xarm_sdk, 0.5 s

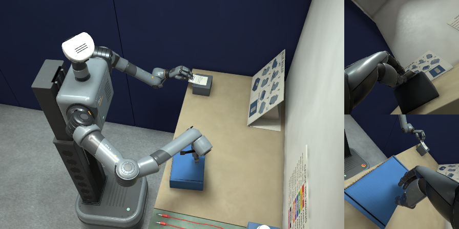R 576 -122 958, 2 -15 -99, -15 98 -15, 31, tips 17 23 123, 26 70 125, 6 70 125, -15 71 121. L 494 512 888, 93 -10 -36, -36 4 -93, 0, tips 17 -39 124, 24 -54 125, 6 -54 125, -13 -40 67. Base. Camera 603 -1050 2406, -9 63 -77, 99 12 -2
right.set_servo_cartesian([575.9, -121.8, 957.8, -171.3, 0.1, -171.1])
right.set_gripper_position(275)
right.move_thumb(16.5, 22.8, 123.3)
right.move_index(25.6, 70.3, 124.6)
right.move_middle(5.6, 70.4, 124.8)
right.move_ring(-14.7, 70.7, 121.1)
left.set_servo_cartesian([493.9, 512.3, 888.2, -111.3, 0.0, -96.2])
left.set_gripper_position(0)
left.move_thumb(16.8, -38.8, 124.3)
left.move_index(24.1, -54.4, 125.0)
left.move_middle(5.6, -54.2, 125.1)
left.move_ring(-13.1, -40.2, 66.6)
base.move(0.0, 0.0, 0.0)

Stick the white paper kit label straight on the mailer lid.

right.set_servo_cartesian([575.7, -121.9, 958.0, -171.3, 0.1, -171.1])
right.set_gripper_position(276)
right.move_thumb(16.6, 22.5, 123.3)
right.move_index(25.2, 70.5, 124.6)
right.move_ring(-15.2, 70.6, 121.2)
left.set_servo_cartesian([483.8, 482.9, 947.1, -111.4, 0.0, -95.4])
left.set_gripper_position(4)
left.move_thumb(18.9, -55.6, 117.9)
left.move_index(23.2, -47.1, 121.6)
left.move_middle(5.6, -46.0, 121.3)
left.move_ring(-13.2, -40.3, 61.0)
